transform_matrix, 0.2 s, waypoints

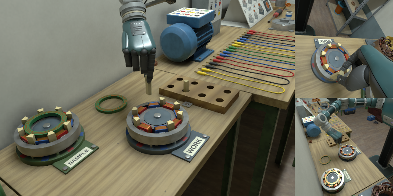R 553 -43 126, -1 0 -100, -74 68 1, 1, tips 15 35 124, 16 56 126, 7 45 63, -10 43 56, -22 42 51. Base. Camera 180 420 418, 54 -66 -51, -79 -60 -6
matrix: -0.677 -0.736 -0.010 0.553 -0.736 0.677 0.003 -0.043 0.004 0.010 -1.000 0.126; gripper: 0.001; thumb: 0.015 0.035 0.124; index: 0.016 0.056 0.126; middle: 0.007 0.045 0.063; ring: -0.010 0.043 0.056; little: -0.022 0.042 0.051
base: 0.000 0.000 0.000

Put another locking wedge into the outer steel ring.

matrix: -0.464 -0.886 -0.011 0.551 -0.886 0.464 -0.007 -0.023 0.012 0.006 -1.000 0.119; gripper: 0.000; thumb: 0.016 0.046 0.120; index: 0.018 0.045 0.121; middle: 0.007 0.045 0.062; ring: -0.011 0.043 0.056
